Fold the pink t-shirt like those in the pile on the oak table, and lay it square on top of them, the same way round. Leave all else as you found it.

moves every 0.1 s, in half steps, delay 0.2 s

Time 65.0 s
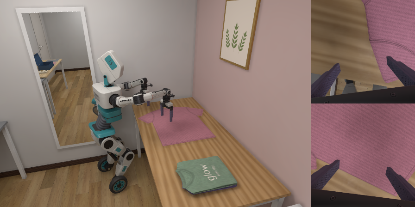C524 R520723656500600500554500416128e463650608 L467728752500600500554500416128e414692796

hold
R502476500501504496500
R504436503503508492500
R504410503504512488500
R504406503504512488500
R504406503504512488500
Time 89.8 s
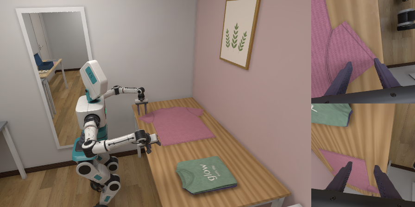C524 R494707535531568566407535506060e400677487 L460742716500600500402500478060e391683746

R538536591525484494500e562580532
R537548601520484503500e568568543
R533560611513484510500e578558555
R528570618503484519500e583542564
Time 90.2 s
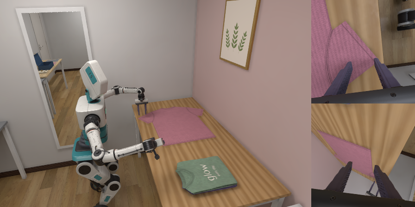C524 R502716554523553582407537502060e413695494 L459742716500600500402500478060e391684746

R518576618492484525500e582526570
R510576613482484525500e583512576 L500500500
R504572604474484524500e578498579
R502562591466486521500e572484580
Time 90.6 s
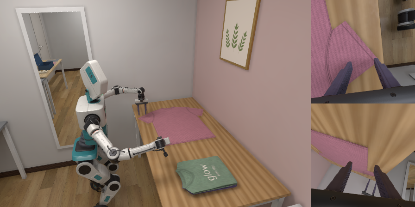C524 R506732580502558581403521488060e432702510 L460742716500600500402500478060e392684746

R502550577461488516500e564474581
R502538561458490511500e556464580 L500500500
R507526546457492505500e549454575
R513514532456496499500e540454569
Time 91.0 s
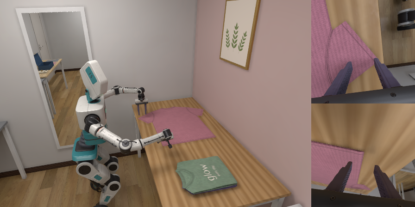C524 R506744597486578561403502475060e446697528 L460742716500600500402500478060e392684746

R517502519456498495500e532454566
R523492510459500493500e526448565
R526484502461500492500e519450562
R527478498465502488500e514456553 Le498496502
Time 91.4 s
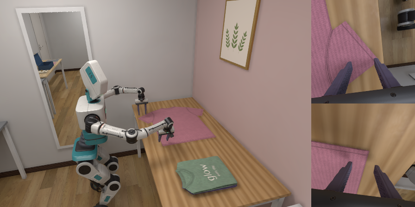C524 R510745602486593533404495473060e454686543 L460742716500600500402500478060e392684746

R525474494470504487500e509462542
R524472492474504488500e504464537
R520478491477504490500e503470533
R517478495481504491500
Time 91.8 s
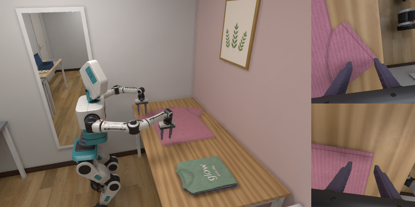C524 R515739601495599510403497476060e456677554 L460742716500600500402500478060e392683746

R511482496487502492500
R507490497
R504496499498500500500
hold
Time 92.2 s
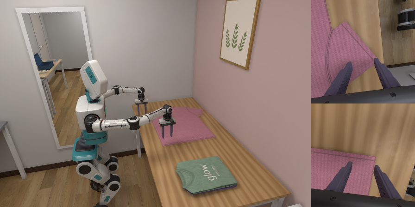C524 R518736600500600500402500478060e456674557 L460742716500600500402500478060e392683746

hold
hold
R500514500 L500508500
R500526498 L500516502
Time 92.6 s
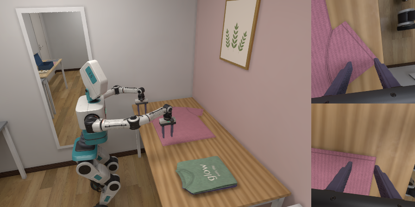C524 R518736600500600500402500478060e456673558 L460742716500600500402500478060e391683746

R500536498 L499524504
R498542498 L499526504
R498546500 L499526504
R500542500500500498500 L500526502
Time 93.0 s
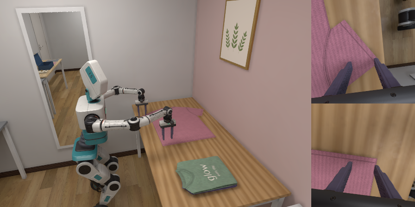C524 R518743600500600500402500478060e456677557 L460746716500600500402500478060e391685746

R500538500 L498524502
R500530498 L500520502
R500518498
hold
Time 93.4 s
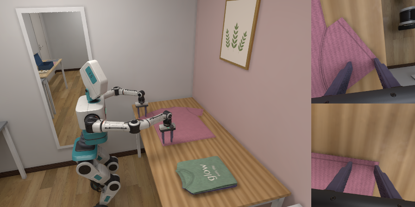C524 R518751599500600500402500478060e456682557 L459751717500600500402500478060e390687746

L500500500
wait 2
R500502500 L500502500
R500506500
R500508500 L500504500
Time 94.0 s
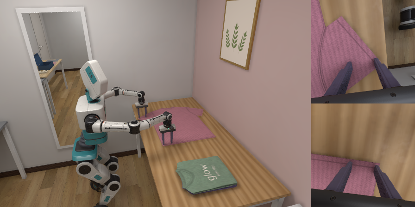C524 R518752599500600500402500478060e456682556 L459752717500600500402500478060e390687746

R500506502
R500506502
R500506500 L500502500
R500506500
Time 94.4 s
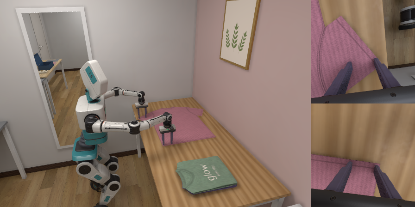C524 R518754599500600500402500478060e456683557 L459753717500600500402500478060e390687746

R500508500
R500510500 L500502500
R500510500500500500492 L500502500500500500492
R504510501 L504502501
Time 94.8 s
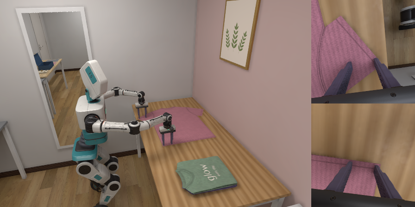C524 R518754599501600500402501478060e456683557 L459753717500600500402500478060e390687746

R506508501500500500490 L508502501500500500485
R508508501 L510502502
R510508502 L508500501500500500483
R510508502500500500490 L508500501
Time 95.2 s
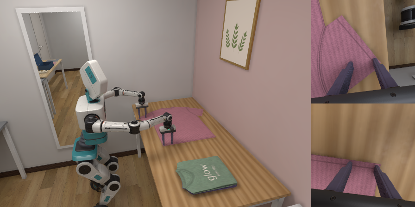C524 R519754600501600500402501478050e456683558 L460753717500600500402500478045e391688746

R510508502500500500490 L510502502500500500492
R508508501500500500490 L510504502
R508508501500500500490 L508504501500500500493
R508508501500500500490 L508504501
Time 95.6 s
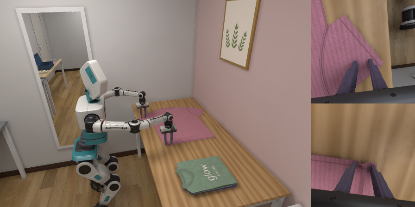C524 R521754600500600500402500478030e456683562 L462754717500600500402500478029e392688745

R510508502500500500490 L508504501500500500492
R510508502500500500494 L508506501
R510508502500500500490 L510506502500500500494
R508508501500500500494 L510506504
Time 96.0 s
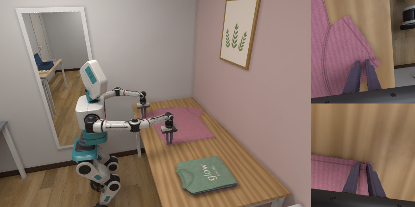C524 R522754601500600500402500478015e456683565 L463754718500600500402500478014e393688744

R508508501500500500494 L508506503500500500495
R510508502 L508506503
R510510502 L508508503
hold
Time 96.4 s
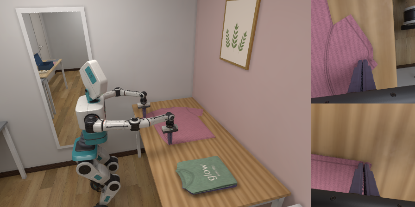C524 R524754601500600500402500478004e456683570 L465754718500600500402500478002e394688744

R504508501 L504506501
hold
R502510500
hold
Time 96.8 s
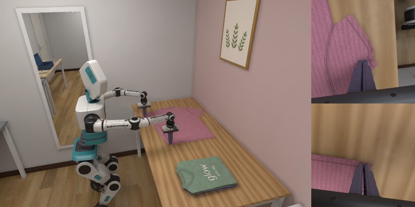C524 R525754601501600500402501478004e456683571 L466754718500600500402500478002e395688743

hold
R500500498 L500498500
R498492498 L498490500
R498480498 L496480499
R496472497 L494474499502500502500
